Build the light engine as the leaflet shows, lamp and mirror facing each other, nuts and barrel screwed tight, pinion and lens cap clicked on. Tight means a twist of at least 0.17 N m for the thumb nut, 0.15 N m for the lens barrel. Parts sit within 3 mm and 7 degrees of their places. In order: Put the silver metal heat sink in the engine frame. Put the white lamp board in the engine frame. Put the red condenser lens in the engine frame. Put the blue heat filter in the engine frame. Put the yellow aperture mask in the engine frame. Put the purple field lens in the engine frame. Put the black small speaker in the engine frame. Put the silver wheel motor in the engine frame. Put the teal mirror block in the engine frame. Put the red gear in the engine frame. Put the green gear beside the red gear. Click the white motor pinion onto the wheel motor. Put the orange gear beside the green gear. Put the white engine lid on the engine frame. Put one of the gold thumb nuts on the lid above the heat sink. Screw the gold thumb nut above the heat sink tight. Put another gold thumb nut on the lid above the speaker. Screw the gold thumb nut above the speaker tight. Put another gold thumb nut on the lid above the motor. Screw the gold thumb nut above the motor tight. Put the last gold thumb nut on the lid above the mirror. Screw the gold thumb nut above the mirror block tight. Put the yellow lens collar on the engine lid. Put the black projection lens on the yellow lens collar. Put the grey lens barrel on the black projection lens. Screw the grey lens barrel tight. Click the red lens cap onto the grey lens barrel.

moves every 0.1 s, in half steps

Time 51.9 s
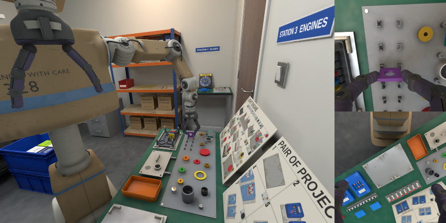C520 R448515329500600500576500565126t500426646i500574647e398445306 L534614461500600500596500472030t500523646i500476646e511494472

L490444499
L476442498
L447454495
L413476492e474470522
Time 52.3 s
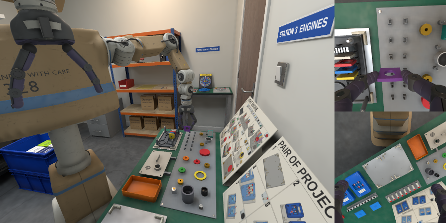C520 R448515329500600500576500565126t500426646i500574647e398444306 L526604460501600500596499472030t500523646i500476646e506485476

L393494491e477480518
L384498489e480488515
L400508492e493498505
L434522494
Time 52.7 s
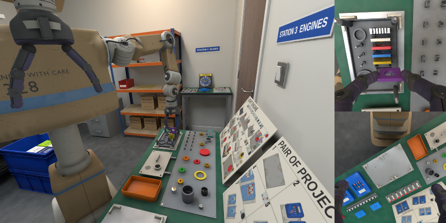C520 R448515329500600500576500565126t500426646i500574647e398445306 L505605458501600500596500472030t500523646i500476646e502483479

L464536496
L486540498
L494530500
hold
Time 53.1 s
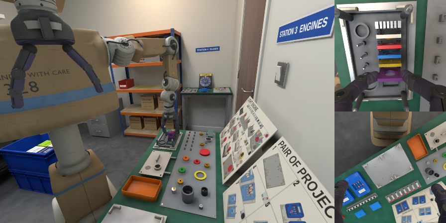C520 R448516329500600500576500565126t500426646i500574647e398445306 L503613458500600500596500472030t500523646i500476646e506489476

hold
L497498500
L497498500
hold
L500498500
